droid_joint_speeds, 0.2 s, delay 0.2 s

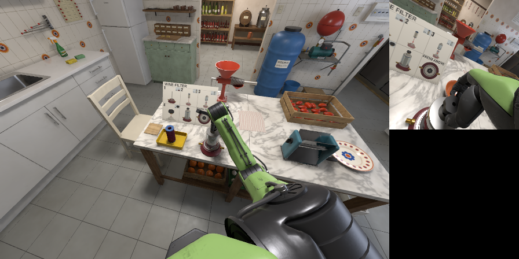R joints 21 26 103 -97 51, 549 -370 1023, 8 4 -100, 61 -79 1, 41, tips 13 18 125, 24 74 126, 6 74 125, -10 40 59. Torso joints 812. Base. Camera 121 -35 1566, 61 -30 -74, -44 -90 0

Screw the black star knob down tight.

[-0.23, -0.07, 0.22, 0.52, -1.94, 0.52, 0.005, 0.002, 0.000, 0.000, 0.000, 0.000, 0.000, 0.005, 0.003, 0.000, 0.000, 0.022, 0.000, 0.000, 0.000, 0.00]
